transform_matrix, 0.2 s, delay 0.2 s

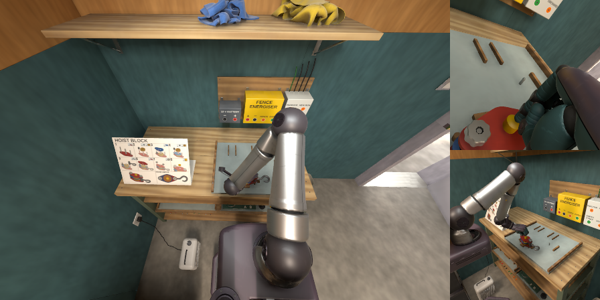R 460 38 102, 31 -16 -94, 69 -65 33, 0, tips 21 44 80, 17 48 124, 6 43 74, -10 40 66, -22 39 60. Base. Camera 19 156 866, 63 2 -78, 3 -100 0
matrix: 0.658 0.688 0.306 0.460 0.747 -0.646 -0.156 0.038 0.090 0.332 -0.939 0.102; gripper: 0.000; thumb: 0.021 0.044 0.080; index: 0.017 0.048 0.124; middle: 0.006 0.043 0.074; ring: -0.010 0.040 0.066; little: -0.022 0.039 0.060
base: 0.000 0.000 0.000

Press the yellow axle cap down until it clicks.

matrix: 0.659 0.688 0.305 0.460 0.747 -0.646 -0.156 0.038 0.090 0.331 -0.939 0.092; index: 0.017 0.047 0.125; middle: 0.007 0.043 0.075; ring: -0.010 0.040 0.067
